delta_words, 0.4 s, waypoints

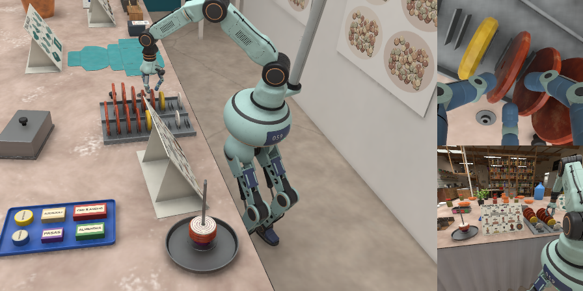R -267 941 1830, 1 100 0, -96 1 -27, 33, tips 0 -24 147, 22 13 146, -21 12 147. Base. Camera 1060, 3 56 82, 100 -6 0

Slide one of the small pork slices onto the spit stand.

R left 1 down 27 away 1 tipaway 0 open 1t500499500i500500500m500500500 B500500500
